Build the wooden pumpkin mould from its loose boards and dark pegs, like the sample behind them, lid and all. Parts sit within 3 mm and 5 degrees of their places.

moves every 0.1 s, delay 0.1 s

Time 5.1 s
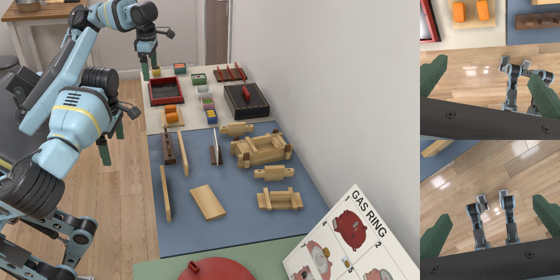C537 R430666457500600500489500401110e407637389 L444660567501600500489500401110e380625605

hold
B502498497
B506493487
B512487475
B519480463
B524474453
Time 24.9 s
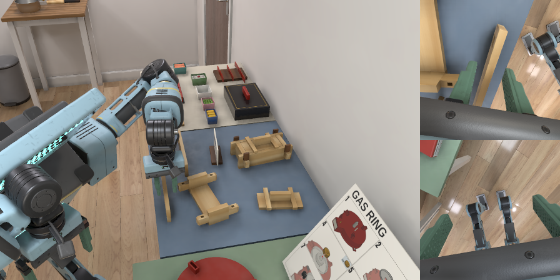C537 R424666362500600500442500419110e370637313 L466702453501600499402501478036e457647530

hold
hold
hold
L501506500
L501513500
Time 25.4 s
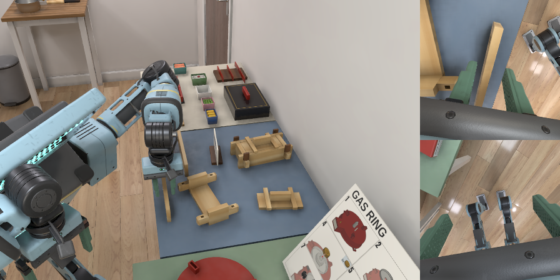C537 R424666362500600500442500419110e370637313 L465703453501600500402501481036e457648530

L501519499
L501521499
L500518500
L500512500
L500506500
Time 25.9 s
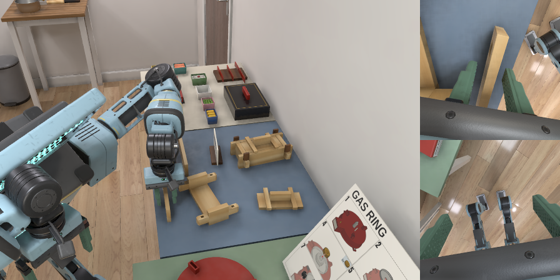C537 R424666362500600500442500419110e370637313 L465713453501600500402501481036e459650529

hold
hold
L500500500500500500464
hold
hold
hold
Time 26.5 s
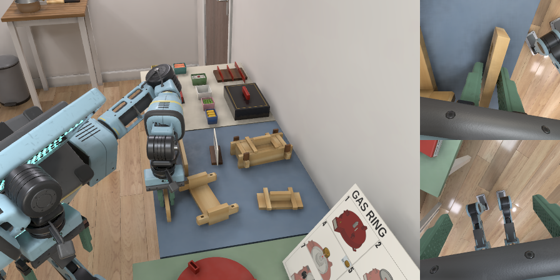C537 R424666362500600500442500419110e370637313 L465714453501600500402501480020e460651529

hold
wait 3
L501491499
L504481497500499500500
L515474489500495500500
L526473480500490500500
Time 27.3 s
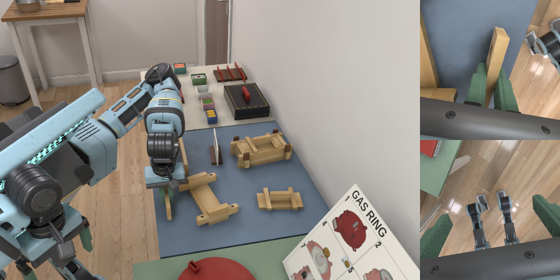C537 R424666362500600500442500419110e370637313 L466710452501600500402501480011e459649529

L533483474500487500500
L533497473500487500500
L525513480500490500500
L514524489500494499500
L506525497
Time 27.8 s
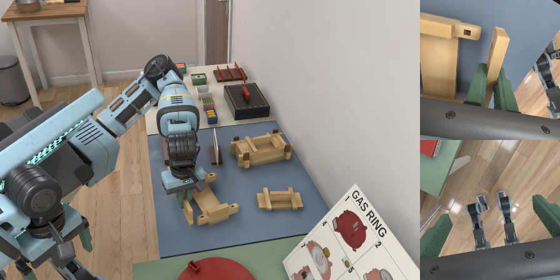C537 R424666362500600500442500419110e370636313 L481705440500600500408500461011e463636514

L502518500
L500510500
hold
hold
hold
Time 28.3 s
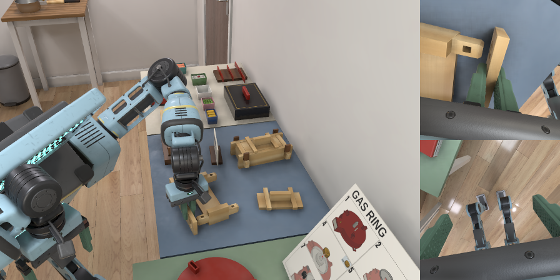C537 R424666362500600500442500419110e370637313 L483713439501600500409501459011e465637511

L503501502
L506503504
L507503504
L507501503
L507500503
L508500504
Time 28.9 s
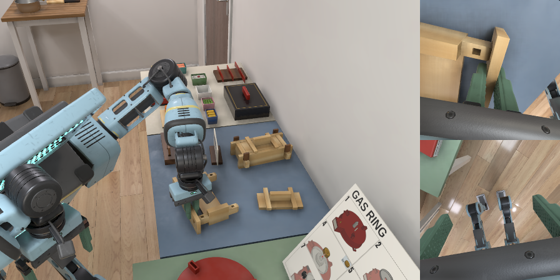C537 R424666362500600500442500419110e370637313 L485714441501600500409501459011e466639512

L510500505
L512500505
L511500505
L509500504
L506500503
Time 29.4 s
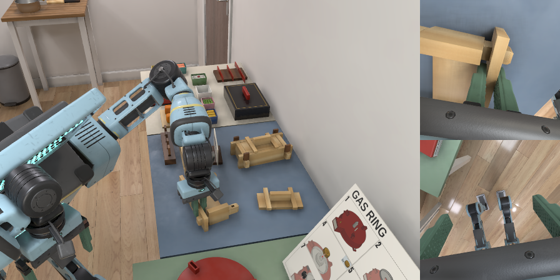C537 R424666362500600500442500419110e370637313 L490714443501600500409501459011e466640514

hold
hold
hold
L499500500499500500525
hold
hold
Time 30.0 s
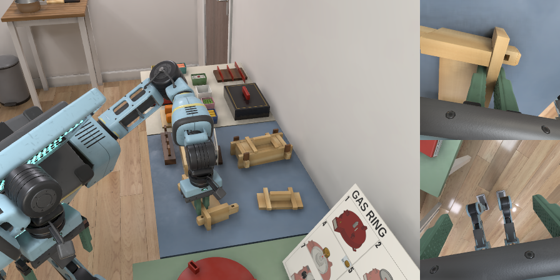C537 R424666362500600500442500419110e370637313 L492714444501600500409501459011e466641514

hold
hold
hold
L501495499
L501487499
